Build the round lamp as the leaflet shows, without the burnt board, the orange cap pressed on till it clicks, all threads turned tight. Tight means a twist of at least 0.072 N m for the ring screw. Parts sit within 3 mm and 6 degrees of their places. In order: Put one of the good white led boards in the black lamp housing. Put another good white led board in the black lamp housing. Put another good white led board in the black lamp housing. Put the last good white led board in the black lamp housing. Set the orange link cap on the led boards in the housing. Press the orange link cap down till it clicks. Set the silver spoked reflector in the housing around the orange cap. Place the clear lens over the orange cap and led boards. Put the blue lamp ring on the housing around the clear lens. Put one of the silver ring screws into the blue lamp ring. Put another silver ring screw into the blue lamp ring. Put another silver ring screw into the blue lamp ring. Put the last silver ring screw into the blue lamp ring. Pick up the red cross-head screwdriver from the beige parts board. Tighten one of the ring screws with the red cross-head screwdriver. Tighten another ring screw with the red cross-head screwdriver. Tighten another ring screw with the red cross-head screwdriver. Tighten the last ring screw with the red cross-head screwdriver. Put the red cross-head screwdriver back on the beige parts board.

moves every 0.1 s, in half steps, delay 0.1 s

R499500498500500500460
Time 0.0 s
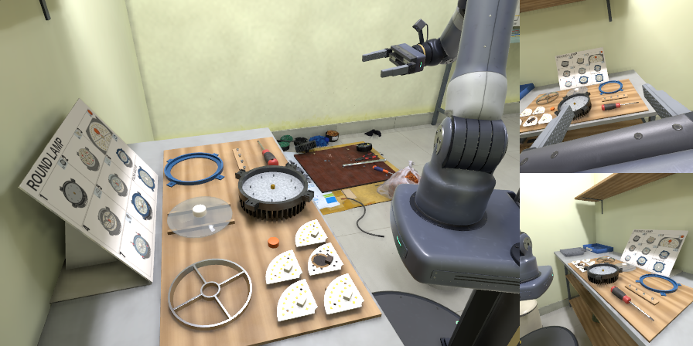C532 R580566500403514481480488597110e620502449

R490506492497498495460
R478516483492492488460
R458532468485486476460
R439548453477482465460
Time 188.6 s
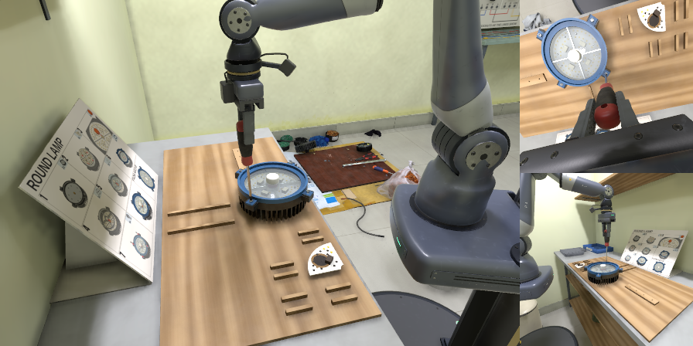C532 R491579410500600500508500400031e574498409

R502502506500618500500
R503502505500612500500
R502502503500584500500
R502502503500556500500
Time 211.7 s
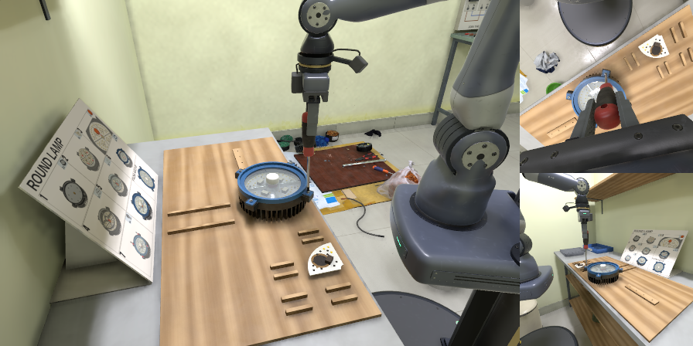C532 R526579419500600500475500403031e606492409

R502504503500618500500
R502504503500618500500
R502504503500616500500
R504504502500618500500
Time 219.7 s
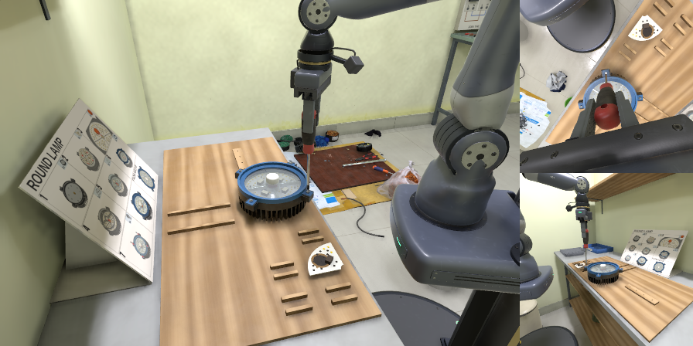C532 R526578419499600500481500402031e606492409

R502500499501388502500
R502498499500388500500
R502498499500388500500
R502500499500386500500
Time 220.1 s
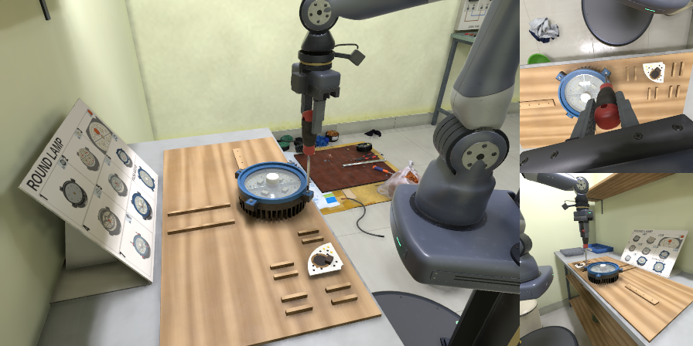C532 R526578418500600499560500420031e606492409

R504500500501386502500
R503498501501388502500
R503500501501394502500
R503506501500434500500
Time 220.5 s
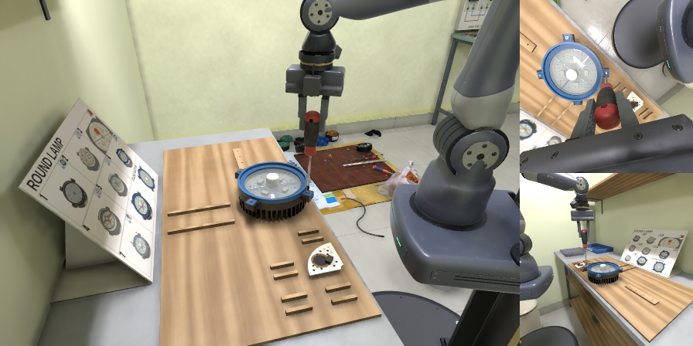C532 R526578418499600500600500492031e607492409

R503512501500476500500
R501508502
hold
hold
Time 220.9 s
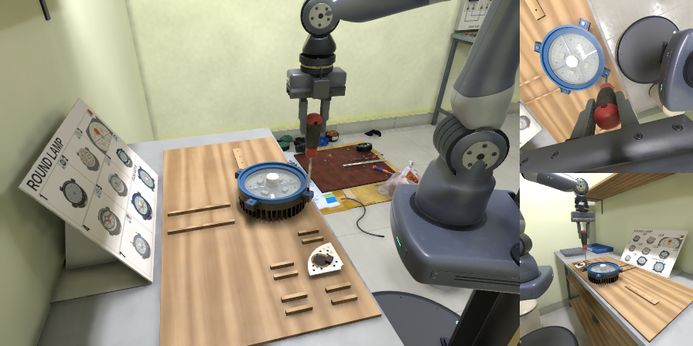C532 R527579418500600500599500512031e606492409

R498502501500548500500
R498502501500596500500
R498502501500614500500
R497502502500616500500
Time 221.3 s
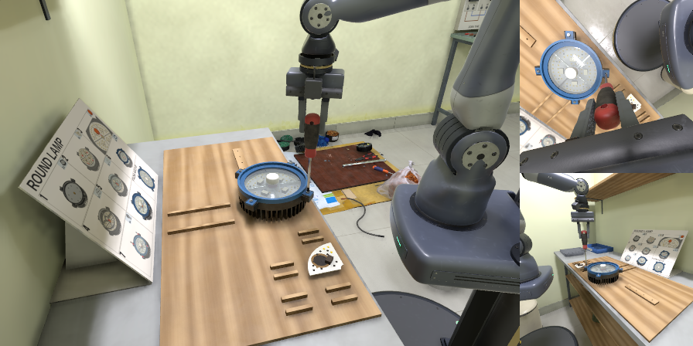C532 R526579418500600500591500458031e606492409

R498502504500616500500
R498502504500618500500
R499502503500618500500
R499502503500618500500
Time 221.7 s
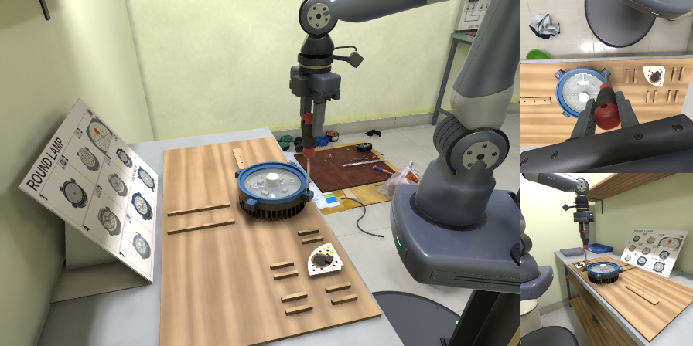C532 R526579418500600500528500404031e606492409

R500502504500616500500
R500502504500618500500
R500502504500618500500
R502502503500612500500
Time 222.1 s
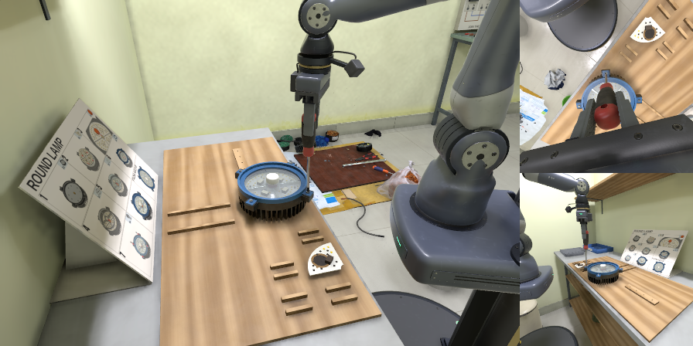C532 R526579419500600500446500416031e606492409

R502502503500584500500
R501502502500558500500
R501502502500544500500
R501502502500540500500
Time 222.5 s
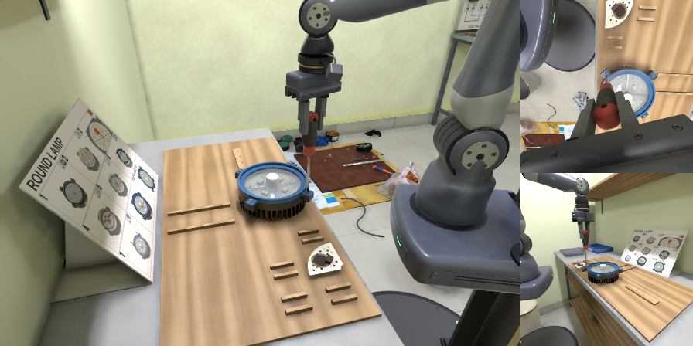C532 R526579419500600500413500451031e606492409

R501502502500540500500
R501502502500540500500
R501502502500540500500
R503502501500538500500
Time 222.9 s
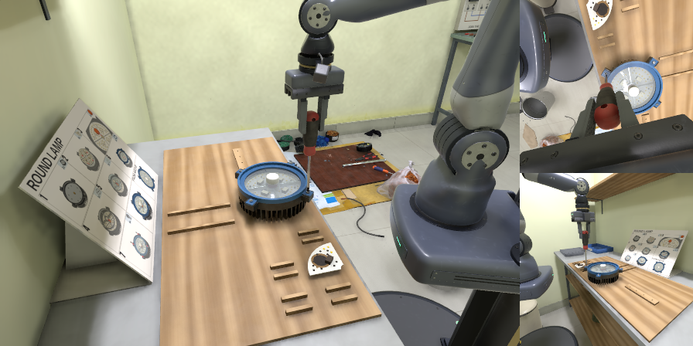C532 R526579419500600500402500478031e606492409

R503502501500540500500
R501502502500540500500
R501502502500540500500
R501502502500540500500
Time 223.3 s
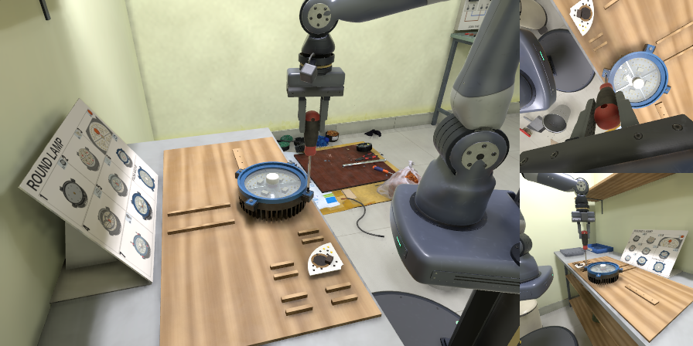C532 R526579419500600500400500506031e606492409

R503502501500540500500
R503502501500540500500
R503502501500540500500
R501502502500540500500
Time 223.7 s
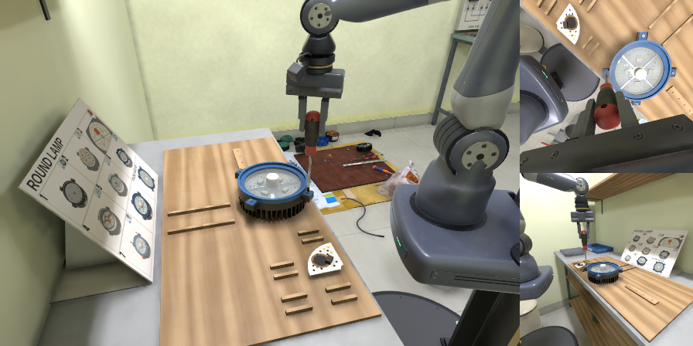C532 R527579419499600500406499534031e606492409

R500502500500540500500
R500502500500544500500
R502502499500570500500
R503502501500600500500
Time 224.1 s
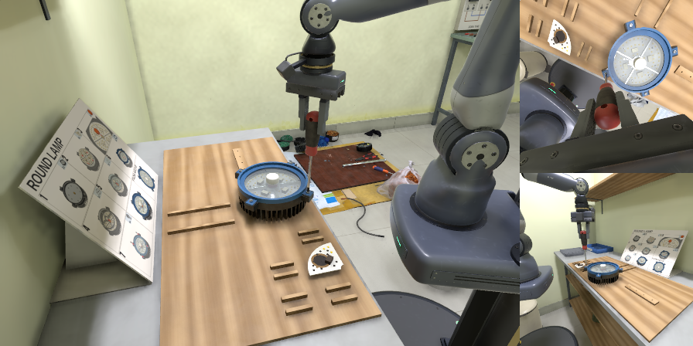C532 R527579419500600500425500567031e606492409

R502502499500614500500
R502502499500608500500
R502496499500562500500
R501490502500506500500
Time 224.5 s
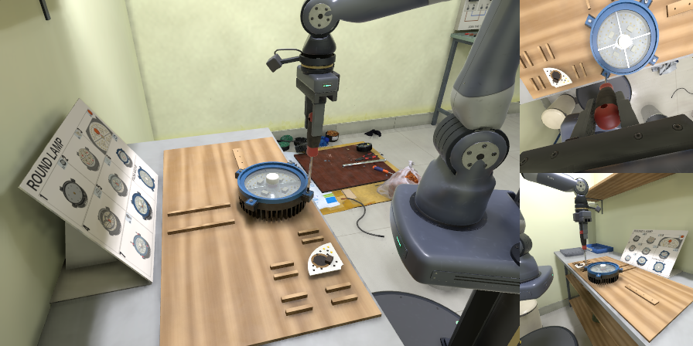C532 R527579419500600500484500599031e607492409

R501490502500446500500
R499494503500404500500
R499498503500386500500
R498500504498384501500
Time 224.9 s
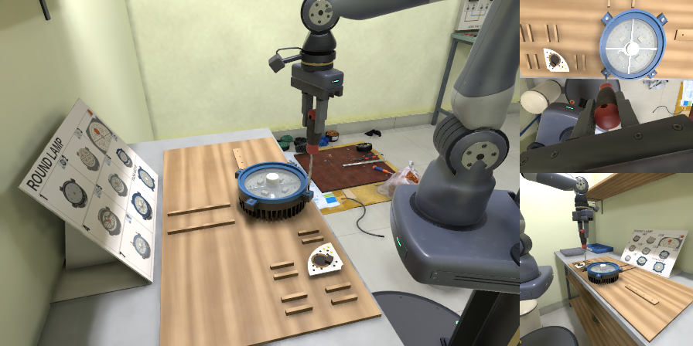C532 R527578419500600500431500573031e607492409

R497500502498382501500
R498498501500388500500
R498498501501414502500
R500498500500444500500
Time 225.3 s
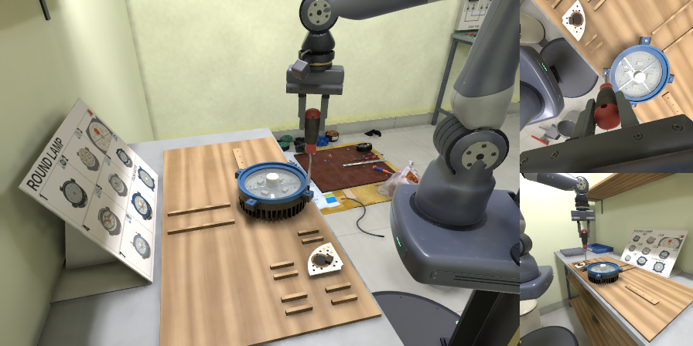C532 R526578419500600500400500504031e607492409

R500500500500458500500
R500500500500462500500
R501500502500462500500
R501498502500462500500
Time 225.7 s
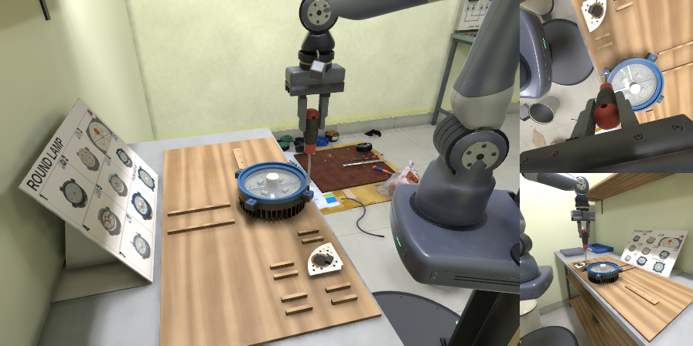C532 R526578419500600500404500473031e606492409

R498498501500462500500
R498500501500462500500
R500500500500462500500
R500500500500462500500
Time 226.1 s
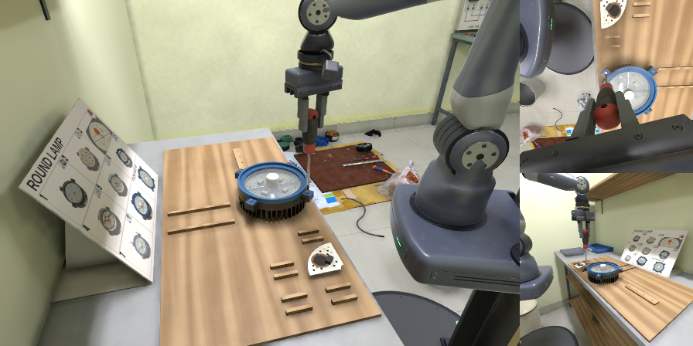C532 R526578419500600500416500446031e606492409

R500498500500462500500
R500498500500456500500
R500500500500428500500
R499500498500400500500
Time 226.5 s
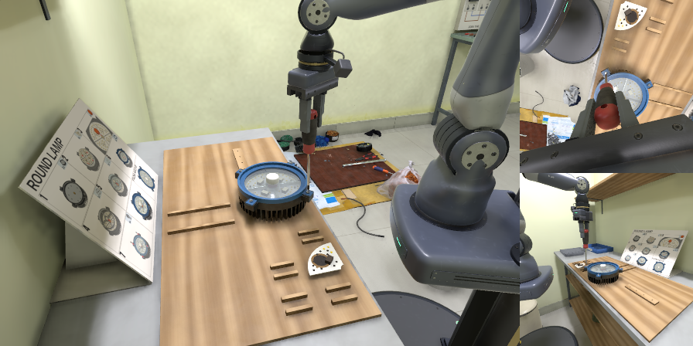C532 R526578419500600500443500418031e606492409

R501500497500386500500
R501500497498390501500
R502506499498430501500
R501512502
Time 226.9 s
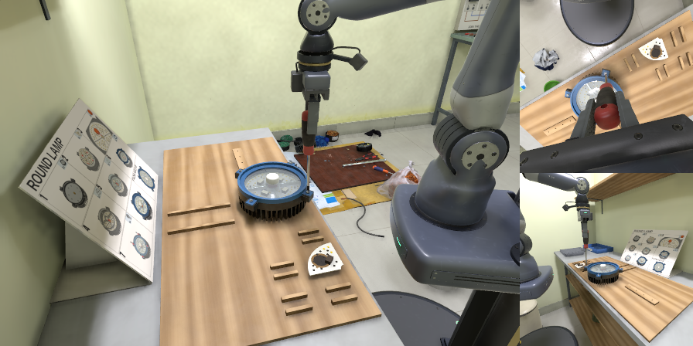C532 R526579418500600499510499401031e606492409

hold
R500502500500500500500
hold
hold
